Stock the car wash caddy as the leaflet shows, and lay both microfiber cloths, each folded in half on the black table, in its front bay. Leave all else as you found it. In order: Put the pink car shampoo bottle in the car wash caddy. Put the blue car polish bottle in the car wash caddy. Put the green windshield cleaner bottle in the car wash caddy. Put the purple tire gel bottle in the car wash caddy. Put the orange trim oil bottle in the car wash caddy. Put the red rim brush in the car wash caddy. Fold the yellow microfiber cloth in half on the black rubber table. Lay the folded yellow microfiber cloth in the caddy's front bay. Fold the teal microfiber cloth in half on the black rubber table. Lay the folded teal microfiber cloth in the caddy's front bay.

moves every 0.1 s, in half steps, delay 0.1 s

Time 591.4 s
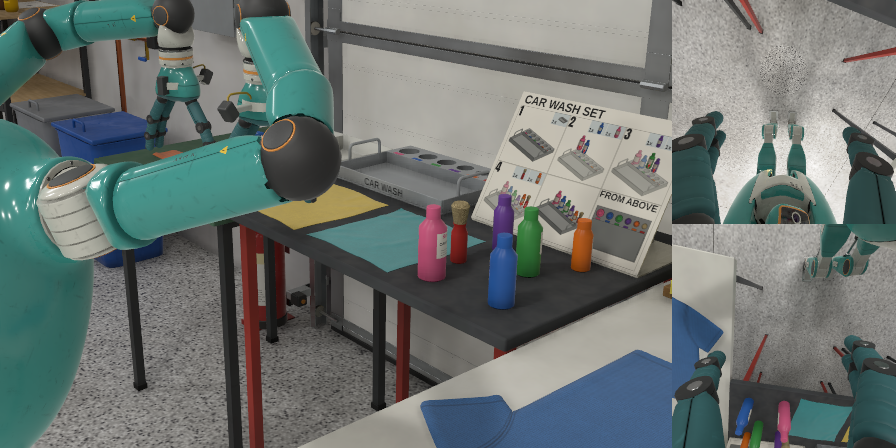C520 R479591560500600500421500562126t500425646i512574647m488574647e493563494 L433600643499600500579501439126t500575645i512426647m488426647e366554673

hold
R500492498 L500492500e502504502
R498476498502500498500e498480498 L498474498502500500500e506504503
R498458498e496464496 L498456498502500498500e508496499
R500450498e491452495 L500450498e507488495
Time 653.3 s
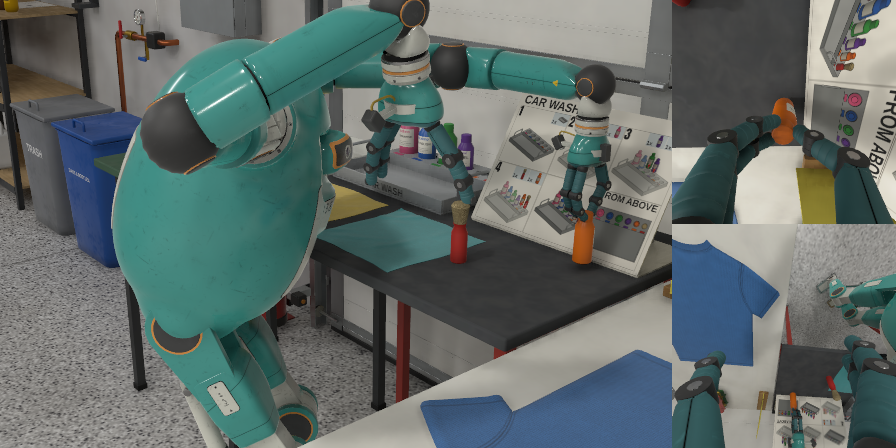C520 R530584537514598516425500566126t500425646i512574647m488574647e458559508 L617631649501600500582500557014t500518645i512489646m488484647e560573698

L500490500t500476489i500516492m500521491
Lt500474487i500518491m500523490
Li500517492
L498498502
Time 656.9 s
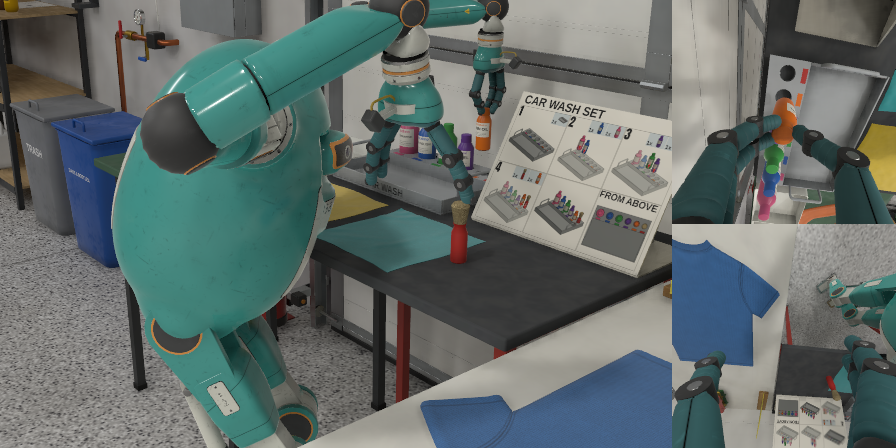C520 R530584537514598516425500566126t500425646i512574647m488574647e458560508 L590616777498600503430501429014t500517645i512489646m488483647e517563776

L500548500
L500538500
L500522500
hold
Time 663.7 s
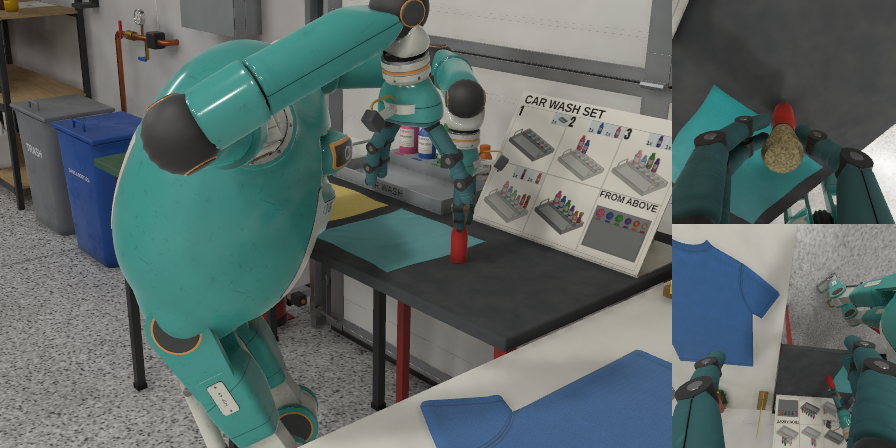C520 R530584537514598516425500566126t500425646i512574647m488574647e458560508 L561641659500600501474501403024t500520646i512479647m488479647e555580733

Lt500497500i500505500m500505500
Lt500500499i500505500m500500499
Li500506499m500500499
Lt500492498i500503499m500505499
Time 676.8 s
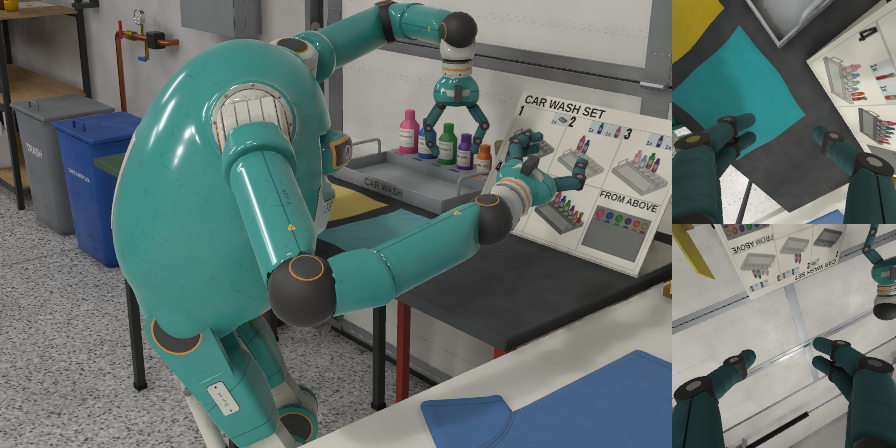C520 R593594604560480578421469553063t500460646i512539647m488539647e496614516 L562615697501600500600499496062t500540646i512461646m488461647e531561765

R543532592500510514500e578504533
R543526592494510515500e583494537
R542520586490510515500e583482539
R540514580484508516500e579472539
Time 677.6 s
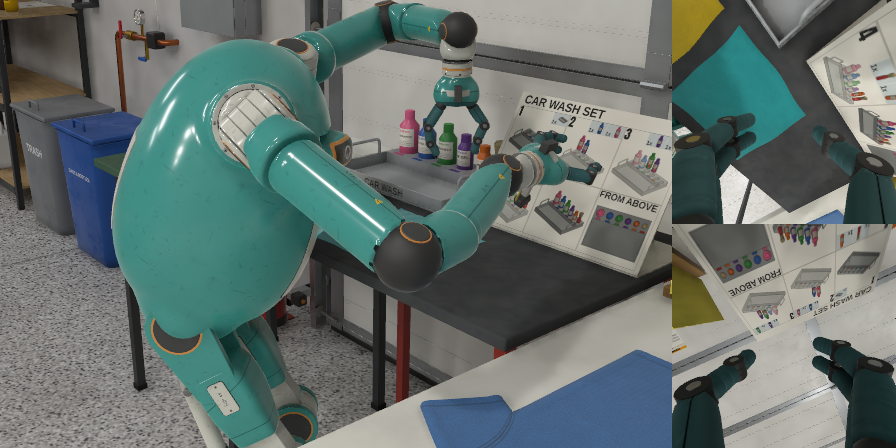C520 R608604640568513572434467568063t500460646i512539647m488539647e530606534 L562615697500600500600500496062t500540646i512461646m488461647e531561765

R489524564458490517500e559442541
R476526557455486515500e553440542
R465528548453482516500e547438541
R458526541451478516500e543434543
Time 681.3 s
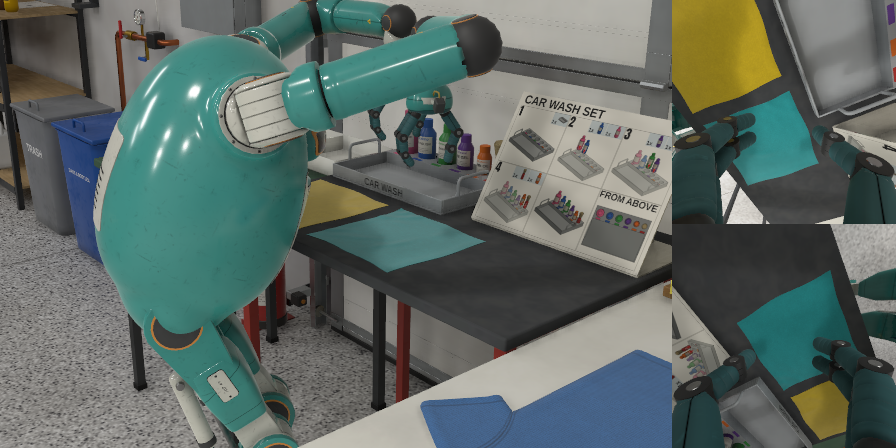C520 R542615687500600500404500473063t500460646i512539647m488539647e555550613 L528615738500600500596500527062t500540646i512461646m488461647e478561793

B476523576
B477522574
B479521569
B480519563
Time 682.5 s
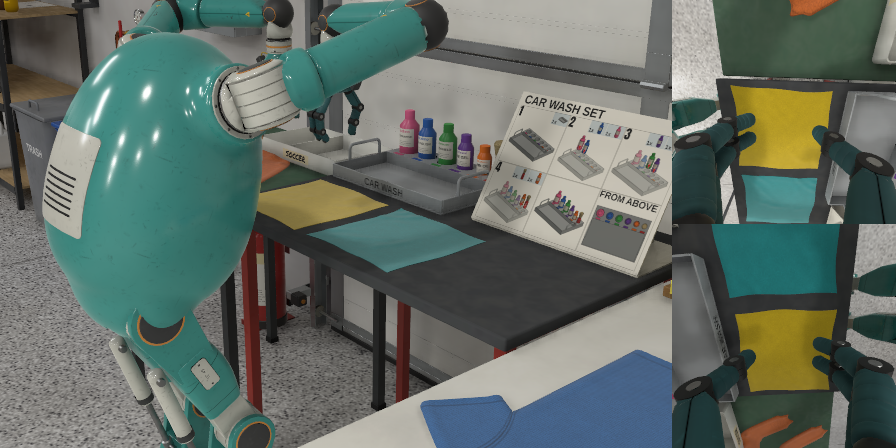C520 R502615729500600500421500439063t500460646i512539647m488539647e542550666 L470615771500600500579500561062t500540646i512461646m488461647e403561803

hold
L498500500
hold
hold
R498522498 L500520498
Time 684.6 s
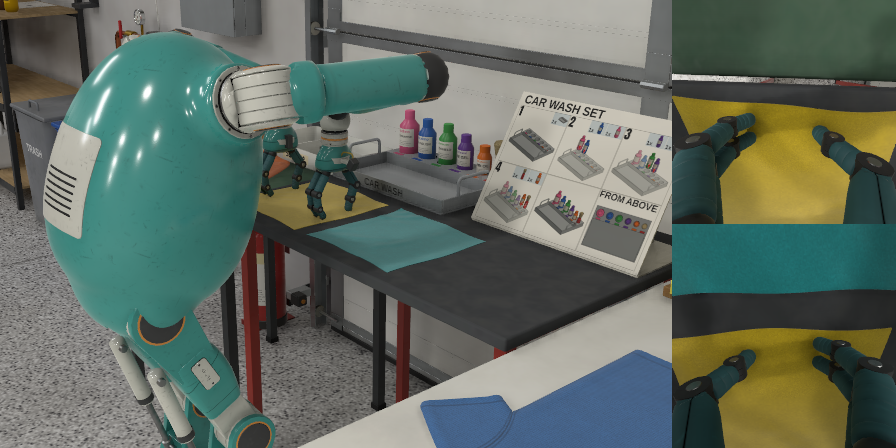C520 R500658727498600498421498439063t500460646i512539647m488539647e543574671 L468658768499600499579502561062t500540646i512461646m488461647e406581805

hold
hold
R500502500 L500504500
R500506500 L500506500
L500506500
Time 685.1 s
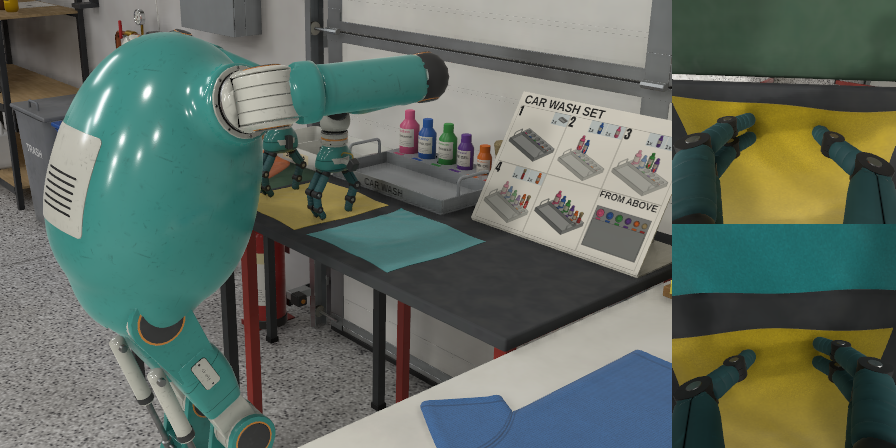C520 R500658727498600499421498439062t500460645i512539647m488539647e543575671 L468658768499600499579502561062t500540645i512461646m488461647e406582805

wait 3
R500506500
hold
Ri500499500
Li500500501m500499500
hold
Rt500504500i500496500m500496500 Lt500496500i500504500m500504500
Rt500512500i500488500m500488500 Lt500488500i500512500m500512500
hold
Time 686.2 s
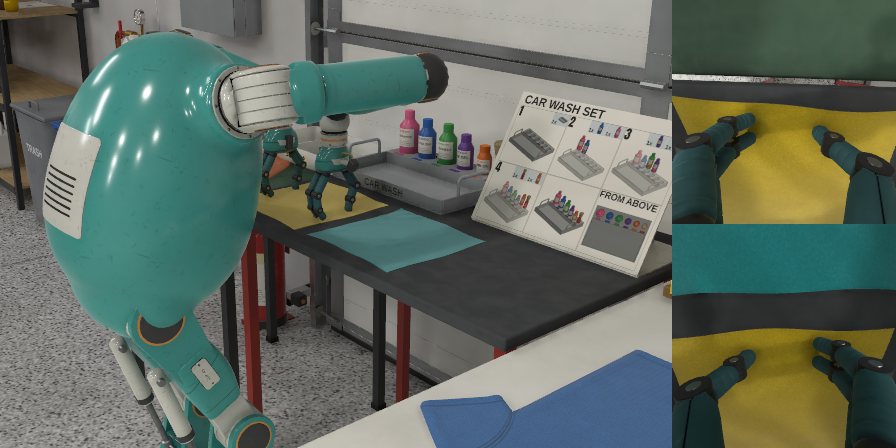C520 R500658727499600499421499439059t500461646i512538647m488537647e543575671 L468658768499600499579502561059t500539646i512462647m488463647e406582805

Rt500499500i500488500m500488500 Lt500501500i500512500m500512500
Rt500496500i500488500m500488500 Li500499500m500512500
Ri500488500m500488500 Lm500512500
Ri500491500m500488500 Lt500503500m500513500
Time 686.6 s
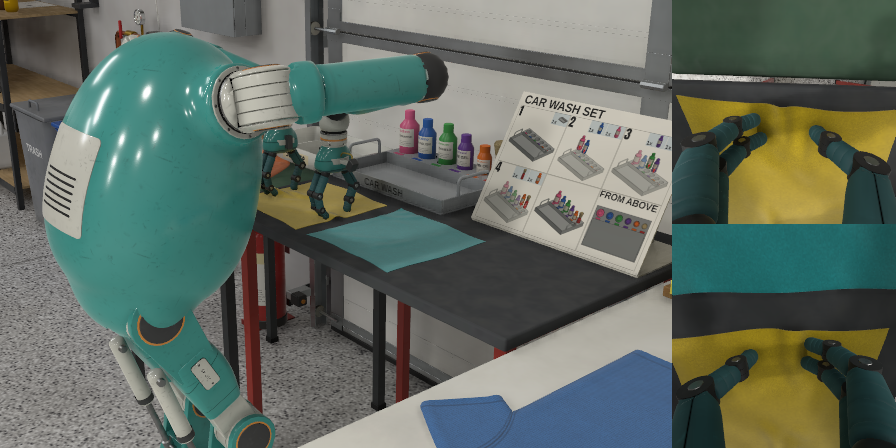C520 R499658727498600499421498439048t500461646i512529647m488523647e543575671 L468658767498600499579502561050t500538645i512466647m488475647e406582805

Ri500501500m500488500 Lt500494499i500504499m500504498
Rt500512498i500491497m500494497 Lt500482497i500514498m500511496
Rt500523495i500482495m500489495 Lt500472493i500521495m500518493
Rt500531491i500476492m500484491 Lt500473491i500521494m500519493
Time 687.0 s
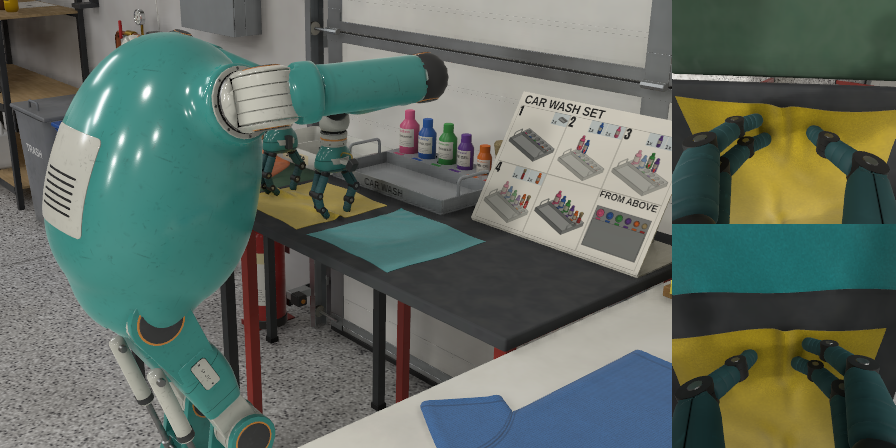C520 R500658727499600499421498439032t500468645i512521645m488512645e543575671 L468659768498600499579502561028t500524643i512474645m488485644e406582805

Rt500527492i500480494m500485494 L500504500500500500500t500479493i500520495m500516495
Rt500518494i500485495m500487495 Lt500488496i500515497m500513497
Ri500489498m500490498 Lt500492499i500510499m500510499
Rt500507498i500492499m500491498 Lt500491498i500509499m500511497
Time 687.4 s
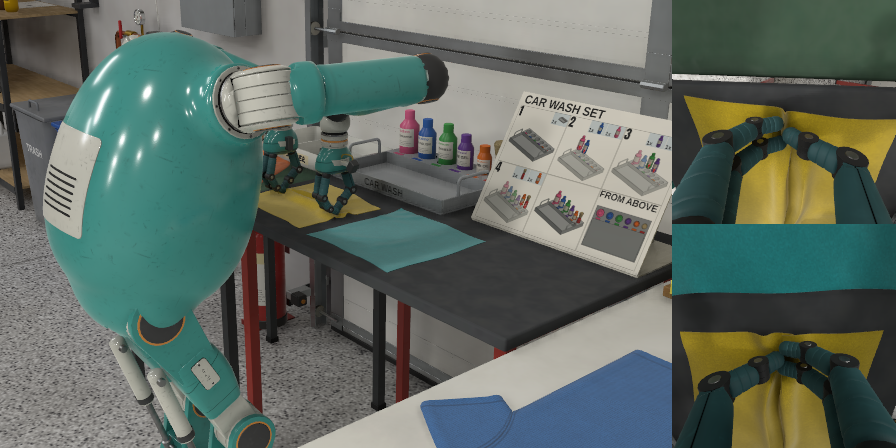C520 R500659727498600499421498439000t500492638i512501640m488499640e543575671 L468659768498600499579502561000t500508639i512493641m488497642e406582805

Rt500508498i500492499m500490498 Lt500490497i500508498m500512496
Rt500510497i500492498m500489497 Lt500488495i500510497m500513495
Rt500511496i500492497m500489496 Lt500487494i500511496m500514494
Rt500510496i500493497 Lt500487494m500514494
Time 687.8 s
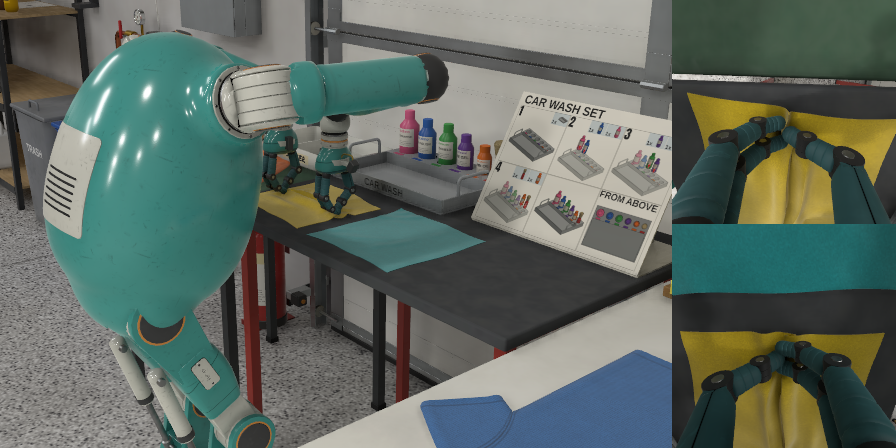C520 R500659727498600499421498439000t500492640i512499642m488496643e543575671 L468659768498600499579502561000t500507641i512494643m488498644e406582805

Rt500507498i500495499m500492497 Lt500488495i500510496
Rt500496505i500512505m500514504 Lt500490496i500508497m500512495
Lt500491497i500507498m500511496
Rm500513503 Lt500493497i500506497m500510496
Rt500496503i500508502m500510502 Lt500494498i500505498m500508497
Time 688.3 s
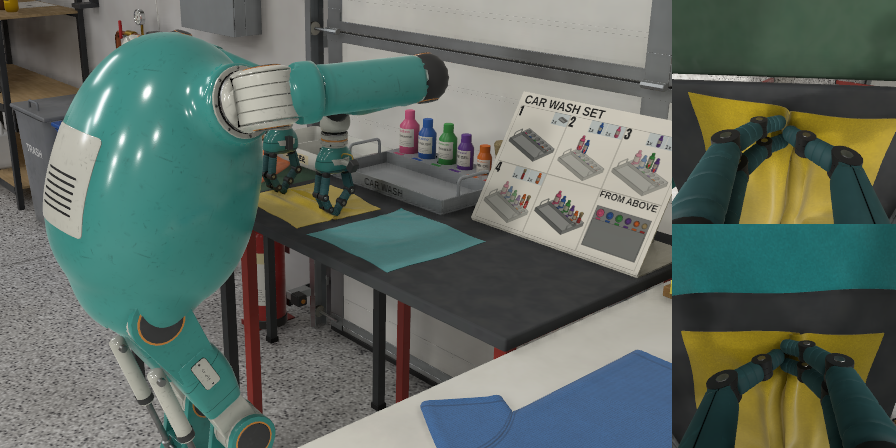C520 R500659727498600499421498439000t500491644i512507645m488505645e543575671 L468659768499600499579502561000t500508642i512494644m488498645e406582805

R500500500t500496502i500507502m500509502 L500500500t500496499i500504499m500507498
Rt500495502i500507502m500509502
R500502500t500495502i500505502m500508502
Rm500507502 Lt500494498m500508497
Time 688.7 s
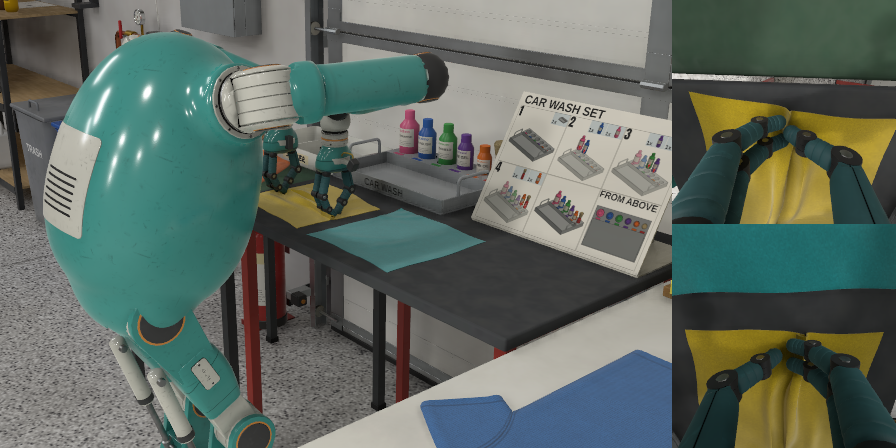C520 R500658727498600499421498439006t500488646i512512647m488511646e543575671 L468658767498600499579502561000t500508643i512494645m488499646e406582805

Rm500506503 Li500505498
Rt500500501i500501501m500505502 Lt500495498i500504498m500507497
R498504498t500505500i500495500m500498501 Lt500496499i500503499
R496506498500500500500t500506500m500496501
R496504498t500506499i500494499m500496500 L500500502m500506497
R494502497t500501499i500494499m500495500 L500498502
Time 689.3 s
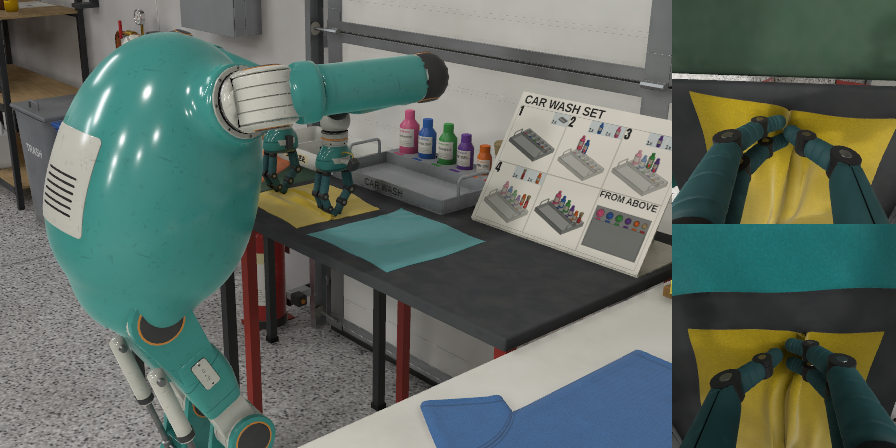C520 R500658728499600499421499439000t500491646i512508647m488508647e543574671 L469658767498600498579502561000t500508643i512494645m488499646e406582805

R496498496i500494500m500494500 L500494500
R498490498 L500488500
R500478500i500496500m500495500 L500478500
R500470500t500504499i500498499m500498499 L500470500
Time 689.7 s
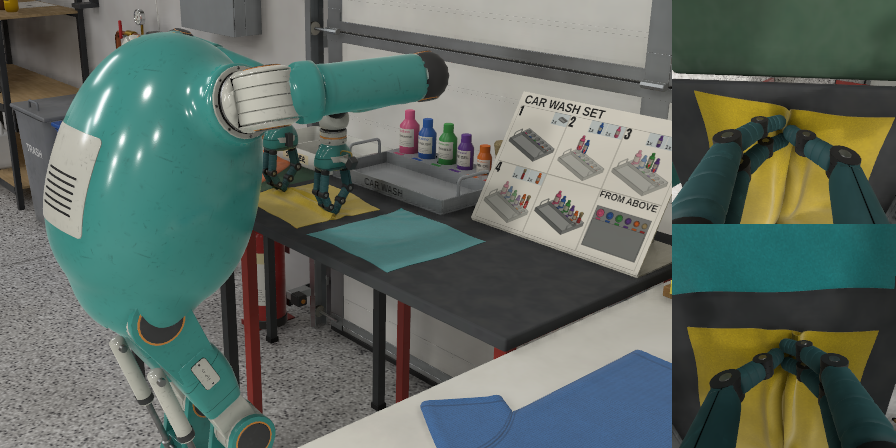C520 R499656727498600499421498439000t500491645i512502647m488503647e543573671 L468655768498600499579502561000t500508643i512494645m488499646e406580805

R500466500t500508497i500496497m500496497 L500466500
R500464500t500511496i500494497m500495497 L500466500
R500476500 L500476500
R500492500t500507497i500496498m500496498
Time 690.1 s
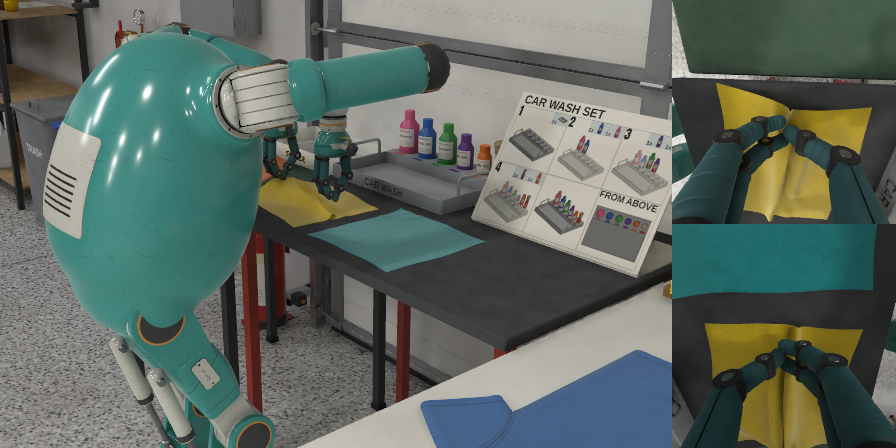C520 R499649727498600499421498439000t500495645i512502646m488502646e544569670 L468649768499600499579502561000t500508643i512494645m488499646e405577805

Rt500502499i500500499m500500499
Rt500501500m500501500
Rm500499500
R500500500t500502499m500498499
R500494500t500498500i500502500m500502500 L500514500
R502488502t500487501i500514501m500514501 L500532498
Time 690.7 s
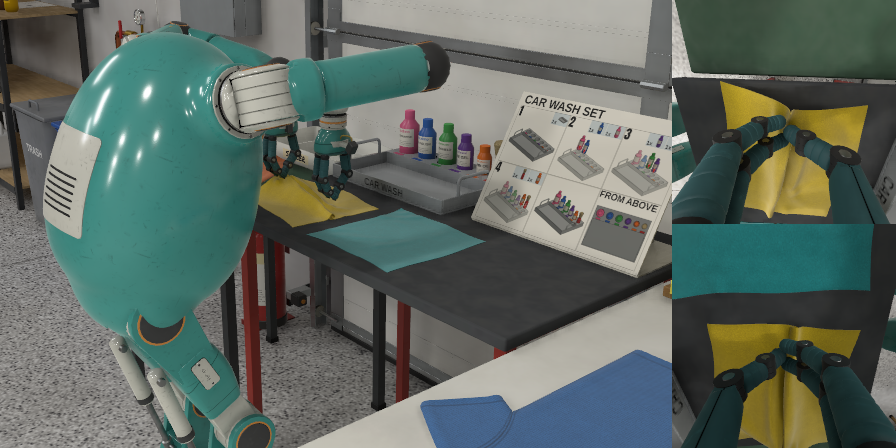C520 R499649727498600499421498439000t500494645i512503646m488503646e544569670 L469649768498600499579502561000t500508643i512494645m488499646e405577805

R502486502t500476501i500525501m500520501 L500540498
R500488502t500477500i500521500m500524500 L500538500
R500492500i500517500m500518500 L500526500
Rm500511499
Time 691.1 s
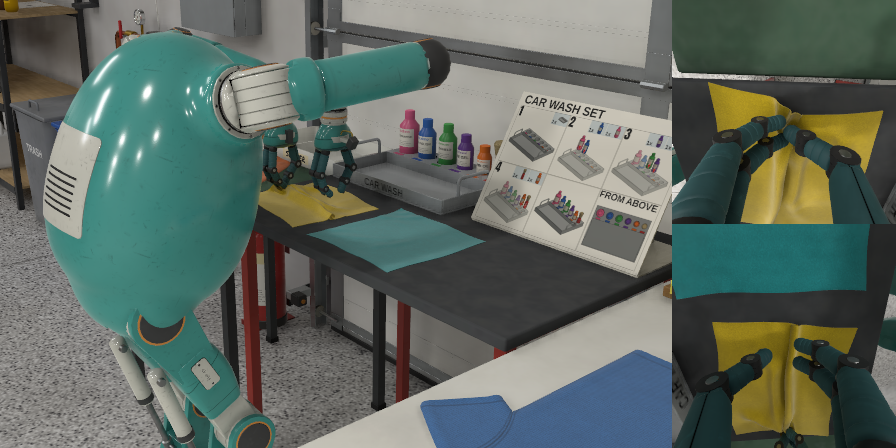C520 R499646728498600499421498439035t500472646i512524647m488524647e544568670 L469657767498600498579502561000t500508643i512494645m488499646e406582805

hold
Rt500499500
hold
hold
hold
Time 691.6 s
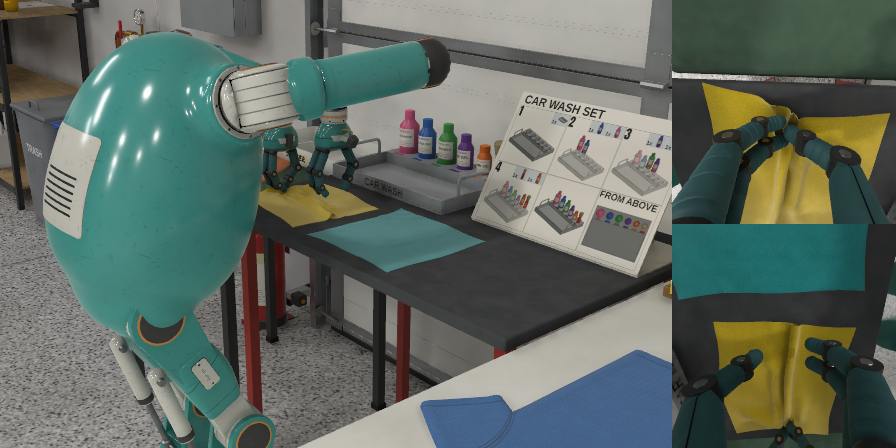C520 R500646727498600499421498439046t500468645i512531647m488531646e544568670 L469657767498600499579502561000t500508643i512494645m488499646e406582805

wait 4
R494518499
R490536497
R490542497
R492534499e495514509
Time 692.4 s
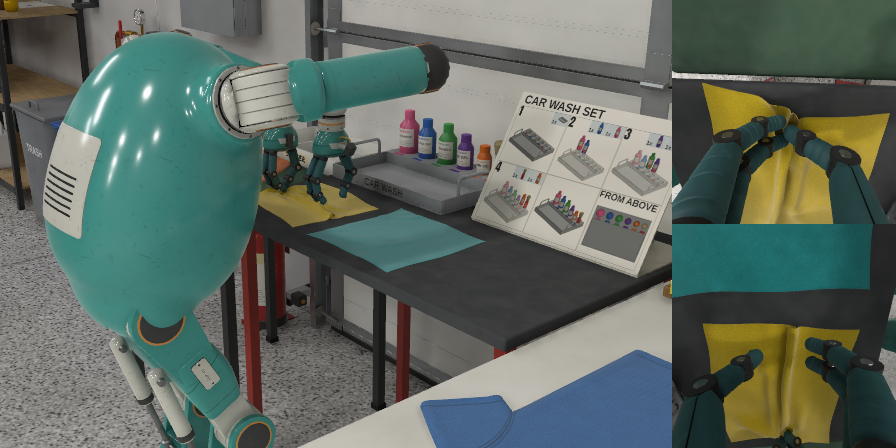C520 R498652727498600499421498439046t500468645i512531647m488531646e543571671 L469657767498600499579502561000t500508643i512494645m488499646e406582805

R494530499
R498524500
R500524500
R500520500
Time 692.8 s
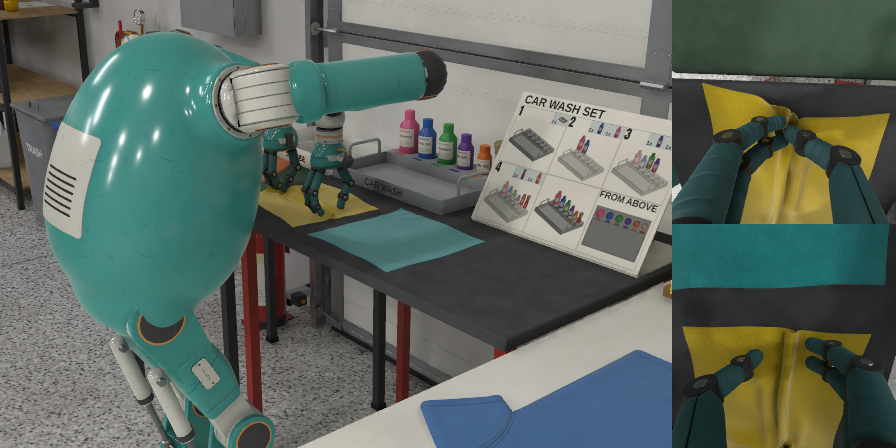C520 R497658727498600499421498439046t500468645i512531647m488531646e543574672 L469657767498600499579502561000t500508643i512494645m488499646e406582805

R500512500
hold
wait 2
Rt500508500i500492500m500492500
Rt500511500i500488500m500489500
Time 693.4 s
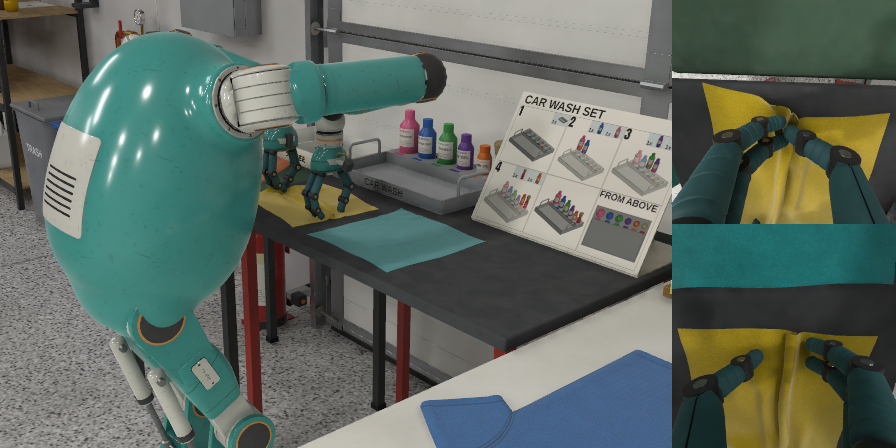C520 R497658727499600499421498439046t500469645i512531647m488531646e543575672 L469657767498600499579502561000t500508643i512494645m488499646e406582805

Rt500512500m500489500
Rt500498500i500501500m500489501
Ri500503499m500489500
Rt500507498i500493498m500498499
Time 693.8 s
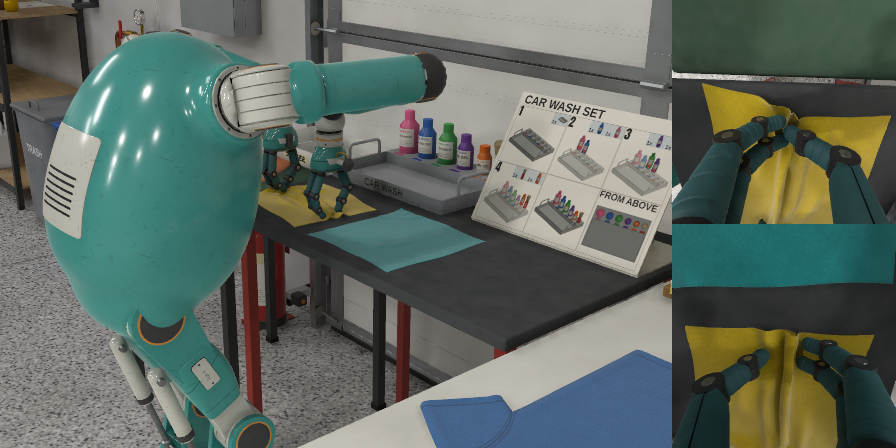C520 R497658727499600499421498439032t500474646i512527647m488519647e543575672 L468657767498600499579502561000t500508643i512494645m488499646e406582805

Rt500520495i500486497m500492496
Rt500529490i500478494m500485493
Rt500525489i500480493m500483493
Rt500517492i500483494m500485494
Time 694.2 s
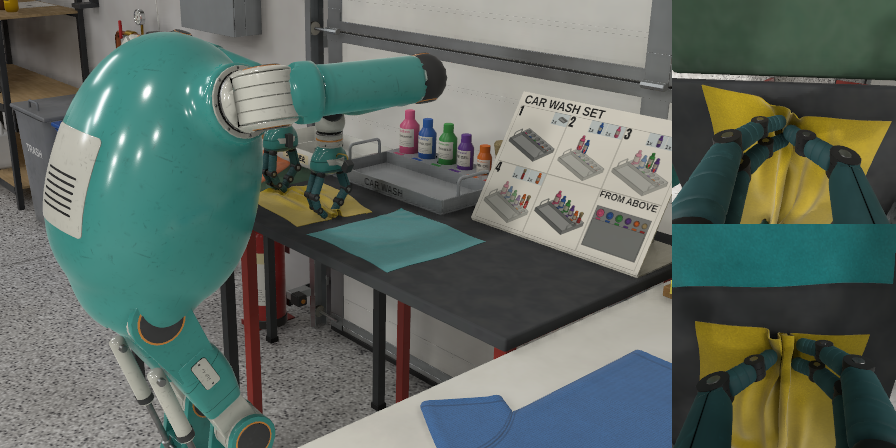C520 R497659727498600499421498439002t500493640i512514643m488510643e543575672 L469657767498600499579502561000t500508643i512494645m488499646e406582805

Ri500487496
R498500500m500487495
Rt500514494m500486495
Rt500514493i500488495
Rt500515493i500487495m500485494
hold
Rt500516492
Ri500486494m500484493
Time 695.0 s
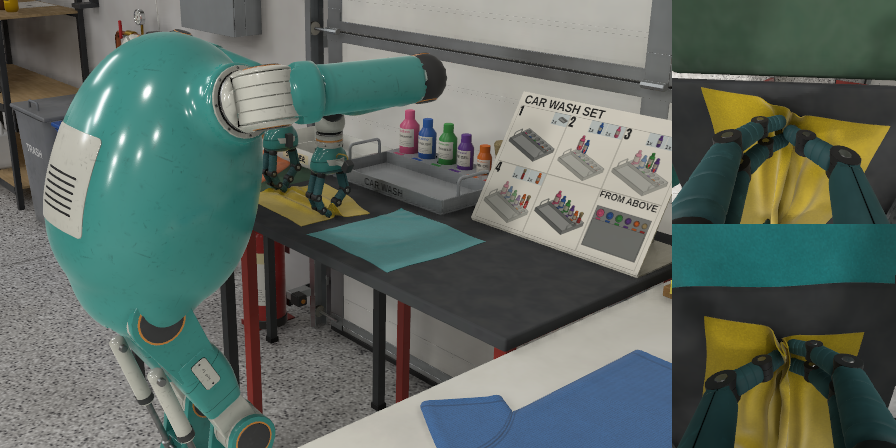C520 R497659727498600499421498439000t500493642i512511644m488510645e543575672 L469657767498600499579502561000t500508643i512494645m488499646e406582805

hold
hold
R498502502m500485493
Ri500487495m500485494
Rt500515493
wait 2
Rt500514493m500486494
Rt500513493i500488495
Rt500512494i500489496m500487495
Rt500511495i500490496m500488495
Rt500508496i500492497m500490496 L500502500
R498500500t500507497i500493497m500492497 L500508502502500498500
R498498500t500506498i500494498m500493498
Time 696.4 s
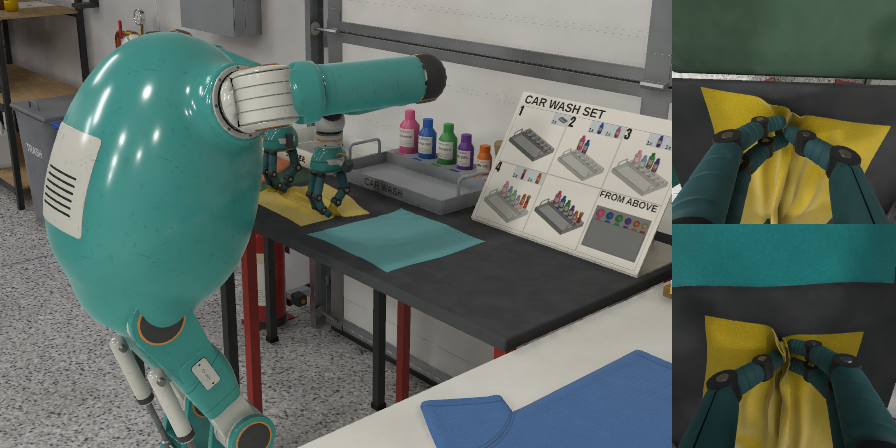C520 R497659727498600499421498439000t500493642i512511645m488510645e542575673 L469658767499600499579501561000t500508643i512494645m488499646e406582805

R500496500t500505499i500495499 L498500500
R500492500m500494498 L498494500
R500488500 L500488500
R500480500m500493498 L500480500
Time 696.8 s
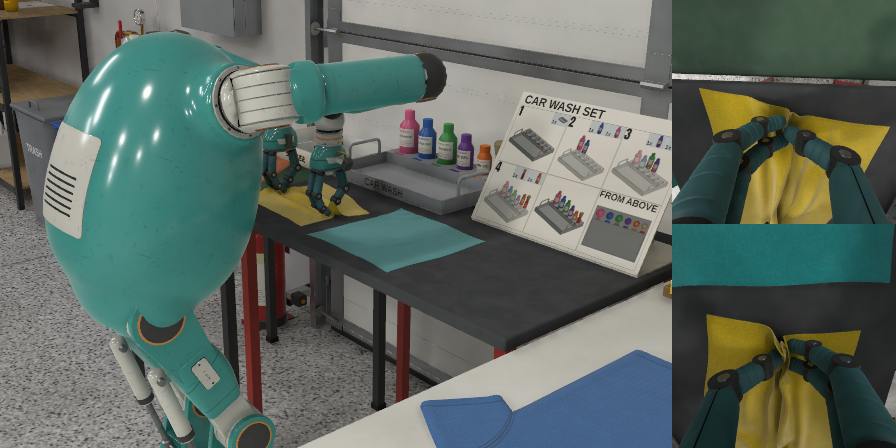C520 R497657727498600499421498439001t500492643i512511646m488510646e543574672 L468657768499600499579501561000t500508643i512494645m488499646e406581805

R502472500 L500472500
R500468500 L500468500
R500466500 L500466498
R500472500 L500472500
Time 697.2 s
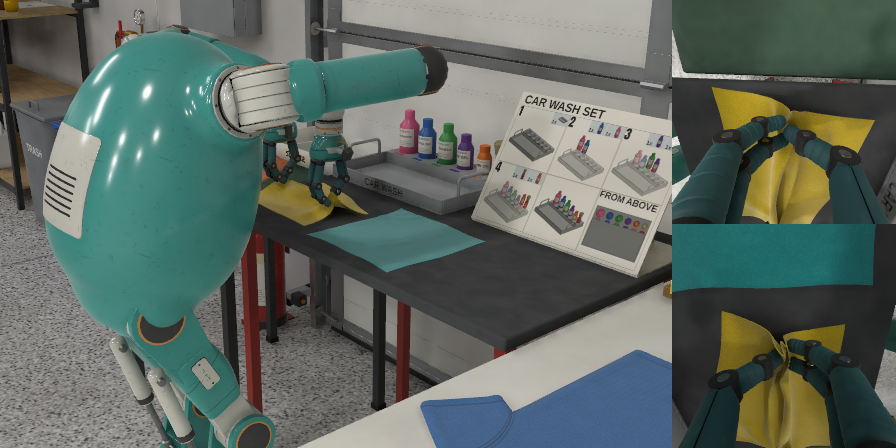C520 R497650727498600499421498439001t500492644i512511646m488510647e543570671 L468650767499600499579501561000t500508643i512494645m488499646e405578805

R500486500 L500486500
hold
hold
hold
R491480495498500502500 L493482495498498504500
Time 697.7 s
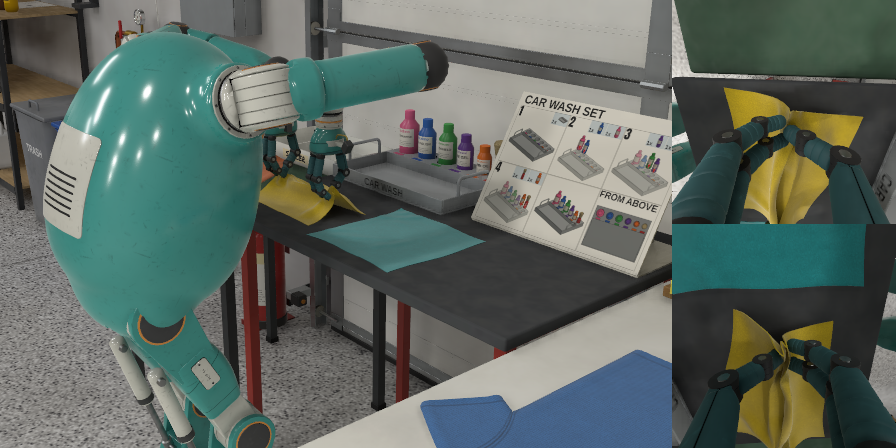C520 R497648727498600499421498439001t500492644i512511646m488510647e543569671 L468648767499600499579501561000t500508643i512494645m488499646e405577805

R484460488496500504500 L484460488495498507500e496472500
R480442482495500507500e501464492 L480442482493500507500
R473434479493500509500e499460492 L475434479493500509500
R474430481493500509500 L474430481493500511500
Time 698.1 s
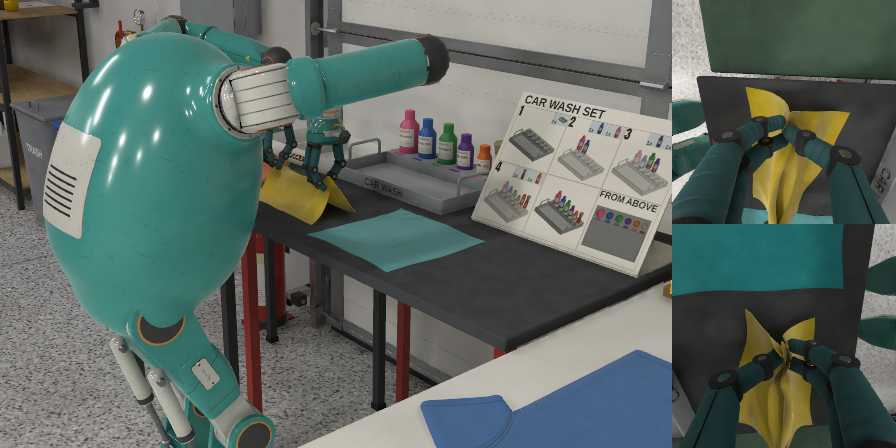C520 R493639724495600496421493439001t500492644i512511646m488510647e543562670 L465639764495600496579507561000t500508643i512494645m488499646e403570805

R478438482491500509500 L478438484491500513500
R496466496493500507500 L498466498493500509500
R518498514496500504500 L520498514
R529520523 L529522523
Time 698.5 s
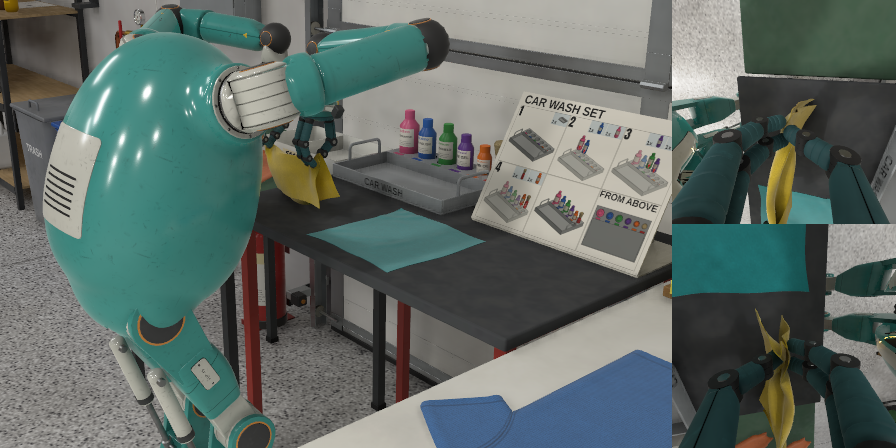C520 R490628722489599491422486440001t500492644i512511646m488510647e543560669 L462628763488599491578515561000t500508643i512494645m488499646e404567804

R533530524 L531530525
R535536526502500498500 L535536526502500498500
R537542528504500496500e499518506 L538540530504500496500
R540544530505500493500 L538544532505500495500
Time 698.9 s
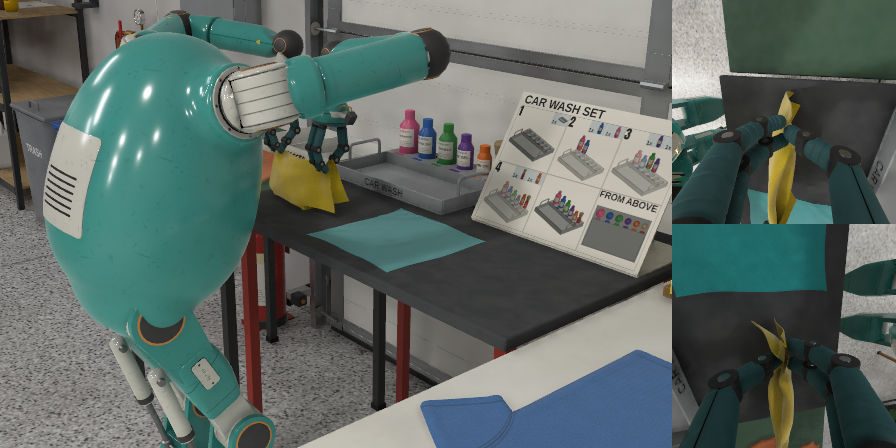C520 R498635728489599492422486439001t500492644i512511646m488510647e543565670 L470635768489599491578514561000t500508643i512494645m488499646e409572804

R540544532 L540544532505500493500
R538544530504500496500 L538546530
R538544530504500496500 L536546530504500496500
R537544528504500496500 L535544528504500496500
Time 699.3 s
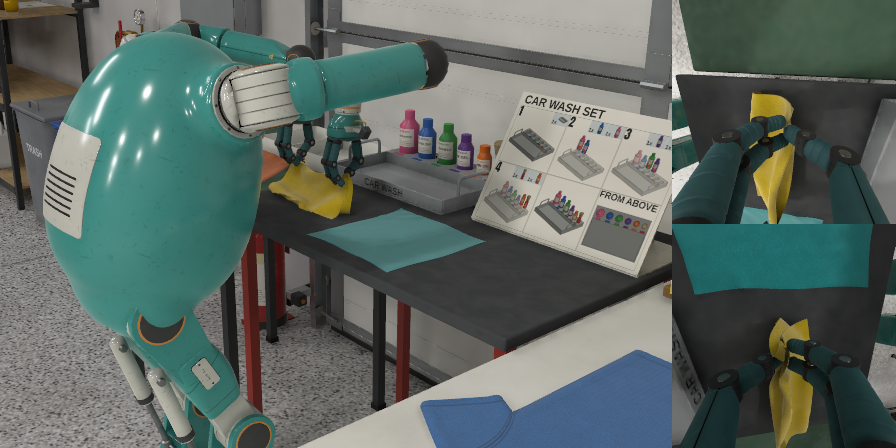C520 R507645735493600494421491439001t500492644i512511646m488510647e543571672 L478645775492599494578510561000t500508643i512494645m488499646e414578804

R535544526 L535544526504500498500
R531536525504500498500 L531536525504500498500
R527530521 L527528521
R522520518502500498500 L522520518502500498500
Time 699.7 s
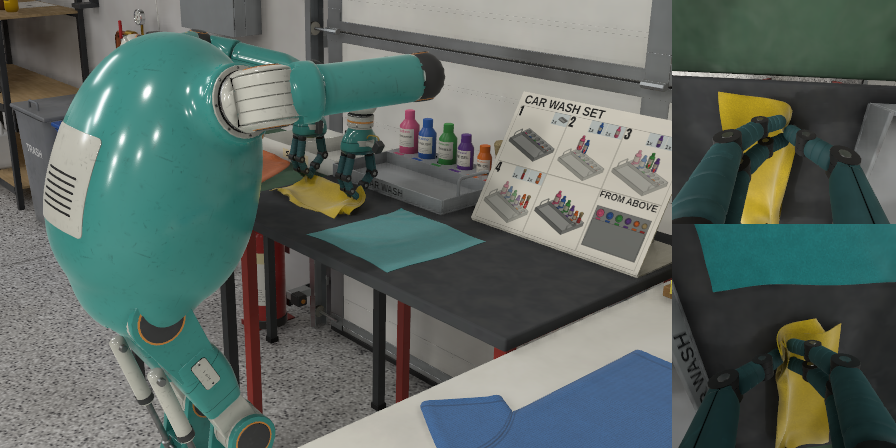C520 R514654740495600496421493439001t500492644i512511646m488510647e541576674 L486654781494600496578508562000t500508643i512494645m488499646e419582803

R520514514e495502509 L518514514
R511508509 L511508511
L504502504500500498500
R500498500
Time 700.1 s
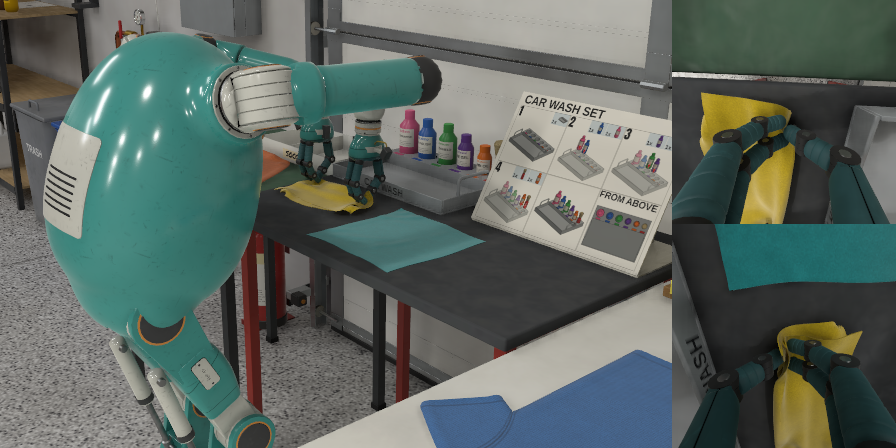C520 R517657743495600496421494439001t500492644i512511646m488510647e541577676 L489657783494600496579507561000t500508643i512494645m488499646e420584802

hold
hold
R504498504t500504498 L502500502m500506498
R507498505t500498500i500501499m500500499 L507498505t500503500i500497500m500498499
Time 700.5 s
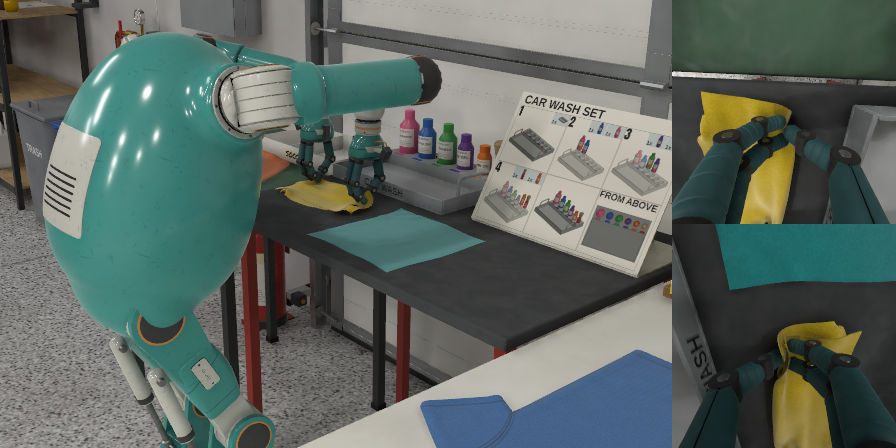C520 R517656743496600497421494439001t500492644i512511646m488510647e541577676 L489656783495600496579506562000t500508643i512494645m488499646e420584802

R507498505t500486502i500511501m500512500 L509496505t500514502i500485501m500483501
R507496505t500478502i500519501m500520500 L507496505t500522502i500477501m500479500
R507496505t500480502m500519501 L507498505t500519502i500479501m500475501
R507496505t500488500i500511500m500512500 L507498505m500483500
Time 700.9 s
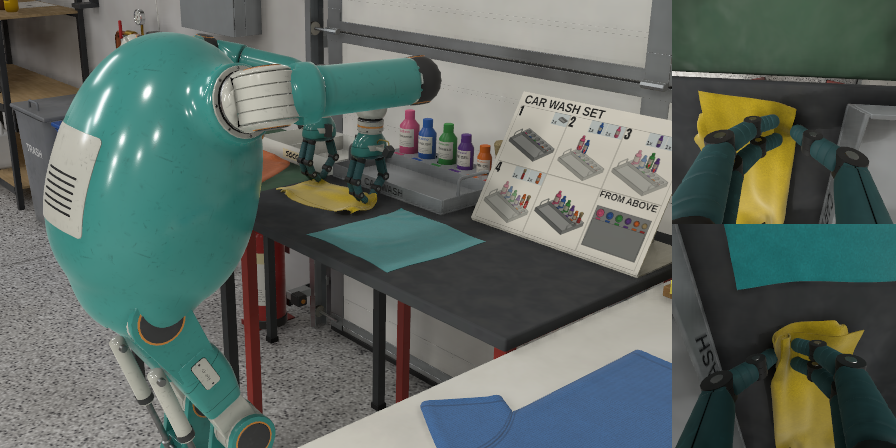C520 R519656744495600497421494439028t500477646i512523647m488522647e540577676 L490656785495600496579506562025t500524645i512479646m488484647e421584802

R507498505 L507496505
R507494505 L507492505
R504480504 L504480504m500498500e504484500
R500466500 L500466500
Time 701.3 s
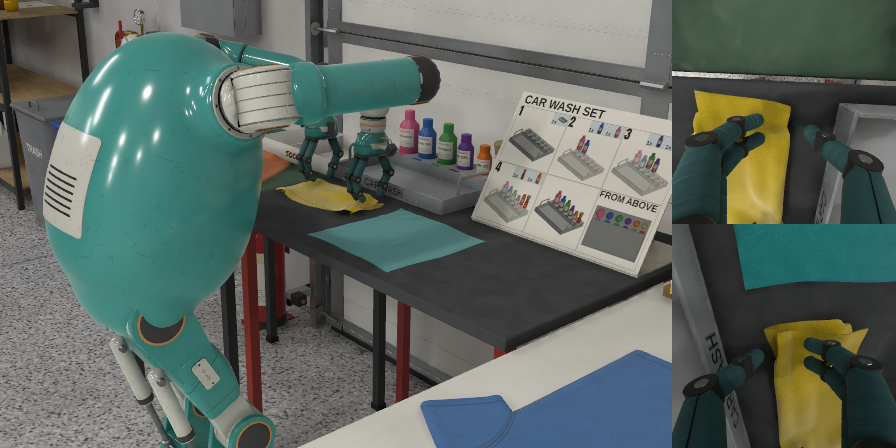C520 R520654745495600496421494439044t500469645i512530647m488530647e540576676 L492655786495600496579506561043t500531646i512470646m488471647e422582802

R493456495 L493456495
R487458489 L487456489
R485462490 L487460489
R487472489 L487472491
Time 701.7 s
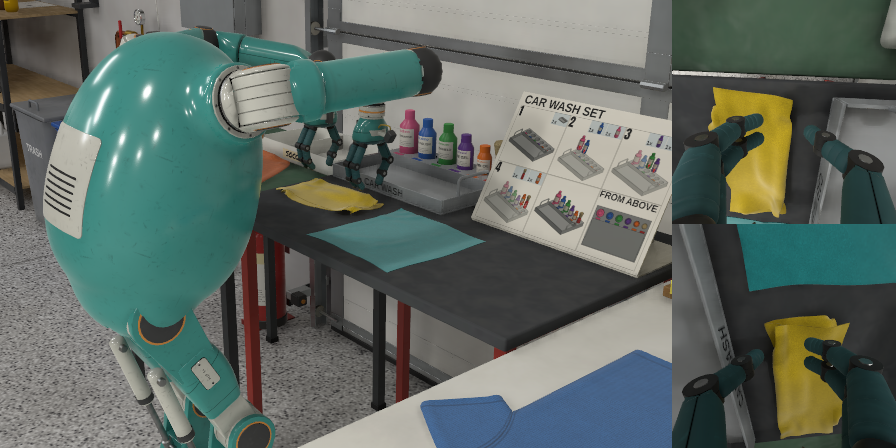C520 R518645744496600497421495439044t500469645i512530647m488530647e541571675 L490645784495600496579506561044t500531646i512470646m488470647e420577802

R493484495 L493486495
hold
L500500500
hold
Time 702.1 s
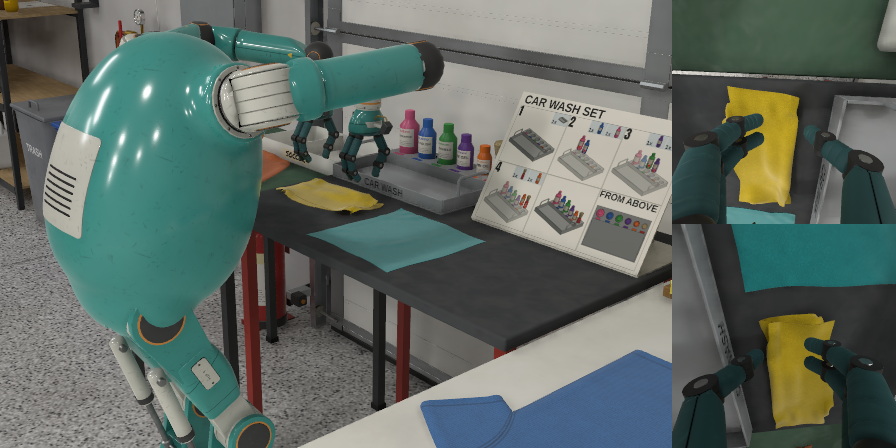C520 R517642743496600497421494439044t500469645i512530647m488530647e541570674 L489643783495600496579506562044t500531646i512470646m488470647e419576803

R500504500 L500504500t500499500
R502524500t500504499i500497499m500497499 L498522498t500495499i500503500m500503500
R502544502t500502500i500498500m500498500 L494544499t500498500i500502500m500502500
R504552504t500504500i500496500m500497500e497524508 L494552499t500496499i500503500m500503500
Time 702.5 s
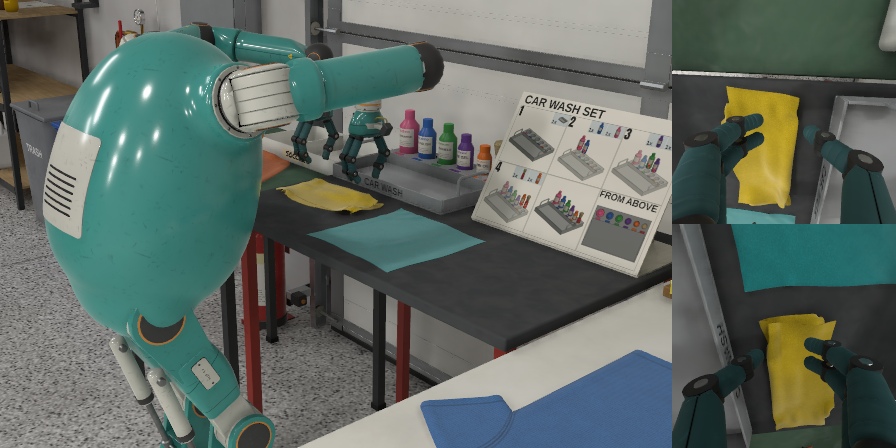C520 R517646743495600497421494439041t500471645i512529646m488529646e541573675 L488646783495600496579506562040t500528646i512471646m488471647e419579803

R504548502t500499500i500501500m500501500e497520506 L494546501502502498500t500501500i500501500m500501500
R502538502t500499500i500501500m500500501 L496536500m500499500
R500530500i500501500 L498528498m500499500
R500526500 L500528498
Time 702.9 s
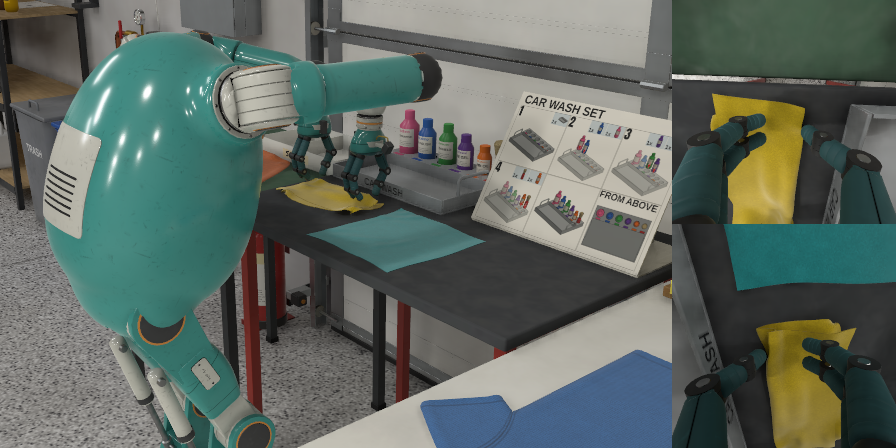C520 R518655744495600496421494439040t500471645i512528646m488528647e540577676 L487655783496600497579505561039t500528645i512472646m488472647e418583803

R500522500 L500524500
R500514500m500500499 L500514500
L498506500
Rt500500501
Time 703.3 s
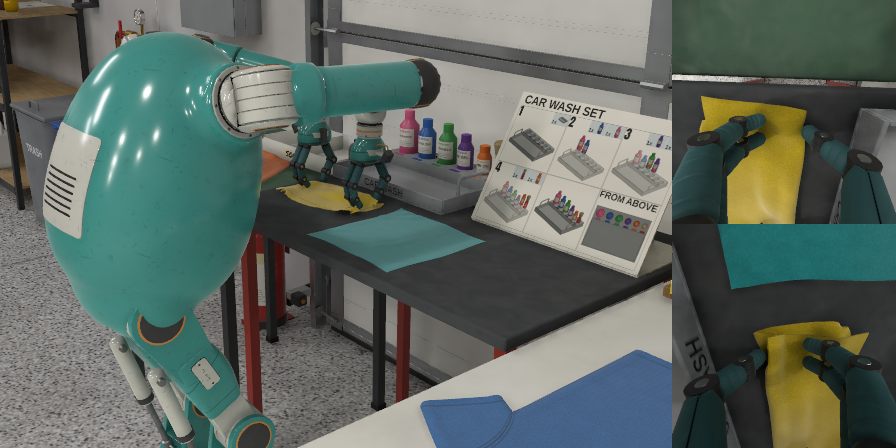C520 R518658744496600497421495439040t500471645i512528646m488528647e540578676 L487658783496600497579505561039t500528645i512472646m488472647e419584802

R500506500 Lt500501500
Rt500502501i500496500m500496500 Lt500497500i500504500m500504500
R498506498t500510500i500488500m500489500 L498506498t500489500i500512500m500512500
R494506497t500511500m500489500 L496506496
